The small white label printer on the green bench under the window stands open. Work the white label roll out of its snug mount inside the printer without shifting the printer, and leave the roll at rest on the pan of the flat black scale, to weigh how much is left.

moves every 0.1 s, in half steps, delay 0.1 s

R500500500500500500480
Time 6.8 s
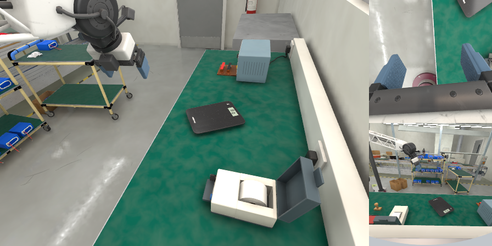C540 R458560377510589544597500477094e368494225

R504502495496498498500
R513506490492496493500
R528512477483490487500
R547520462471484477500
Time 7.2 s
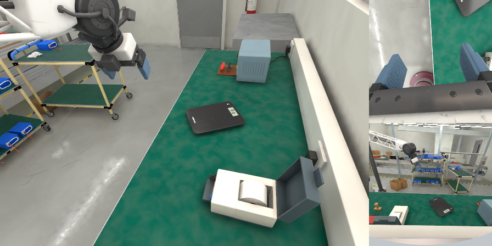C540 R461561375513591539598494481077e369494226

R564528447461478472500
R576534436453472469500
R584536429448466470500e524510521
R587538427446462473500
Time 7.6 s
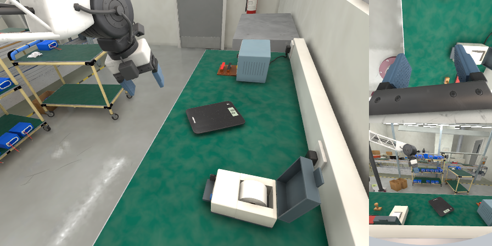C540 R476568362527595513596472506074e373495230

R589538426449460479500
R591538425452460484500
R590536428457456490500
R590540428463454496500
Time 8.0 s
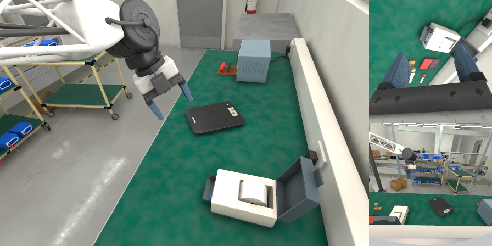C540 R497576345538592490583471548074e379496232

R588542429470452501500
R588544432475452505500e532512496
R585548435476450507500e535516496
R583554436476450507500
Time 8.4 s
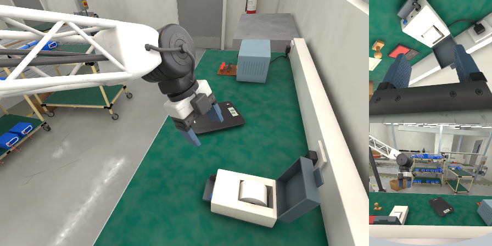C540 R512584333539591487564483575074e386498232

R577562442478450506500
R572570449480452505500
R559570462484462504500
R544564472490476503500
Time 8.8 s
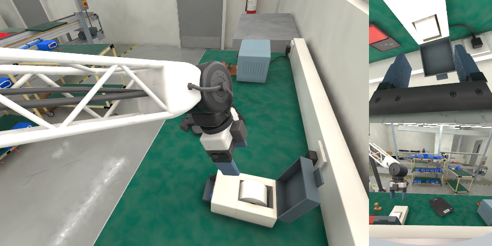C540 R527598322540591487536498593074e395501233

R528550484494490501500
R516534491
R507520496500500500500
hold
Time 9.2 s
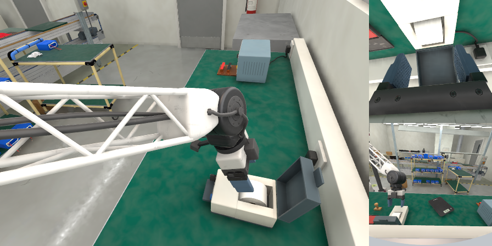C540 R531606320539591486532500595074e399503234

hold
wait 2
R508514498
R519530496
R526544492
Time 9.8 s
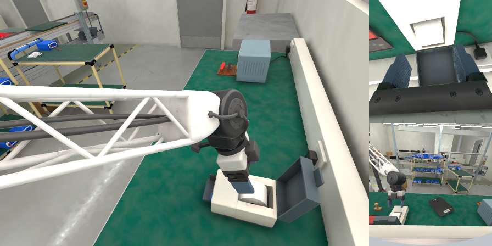C540 R532608319539591487532500595074e400505235

R529548490
R526548492
R520538495
R512526498
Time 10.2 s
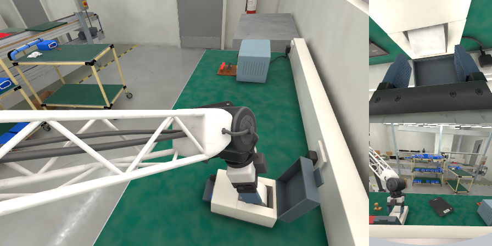C540 R538617318539591487532500595074e406509237

R508516498e504514500
R503506498
hold
hold
